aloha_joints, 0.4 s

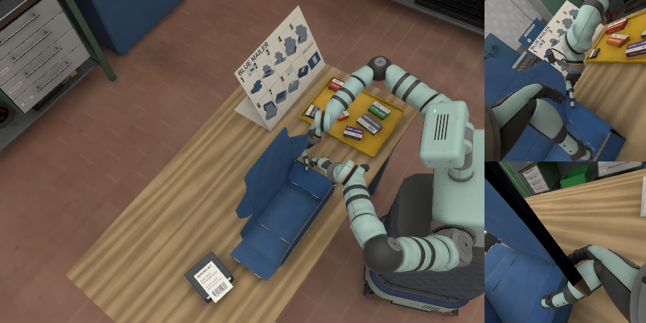R joints 98 63 -80 102 95 -35 117, 607 -30 58, -13 89 -44, 85 -12 -51, 71, tips 18 -3 105, 18 81 105, 4 81 105. L joints 149 60 -112 120 96 -44 72, 509 17 149, 6 -4 -100, -78 63 -7, 81, tips 13 15 101, 18 -84 105, 4 -87 105. Torso joints 106. Base. Camera 497 679 1423, 20 -45 -87, -96 -25 -10
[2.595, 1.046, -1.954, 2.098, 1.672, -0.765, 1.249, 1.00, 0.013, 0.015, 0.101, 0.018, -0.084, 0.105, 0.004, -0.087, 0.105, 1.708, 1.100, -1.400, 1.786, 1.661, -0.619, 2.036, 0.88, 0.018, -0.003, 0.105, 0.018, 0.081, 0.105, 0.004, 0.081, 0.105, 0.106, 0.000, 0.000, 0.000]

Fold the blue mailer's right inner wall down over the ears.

[2.574, 0.978, -1.967, 2.096, 1.570, -0.741, 1.359, 0.93, 0.013, 0.010, 0.104, 0.018, -0.076, 0.105, 0.004, -0.078, 0.105, 1.700, 1.088, -1.414, 1.787, 1.587, -0.611, 2.063, 0.69, -0.008, 0.017, 0.102, 0.018, 0.081, 0.105, 0.004, 0.081, 0.105, 0.106, 0.000, 0.000, 0.000]
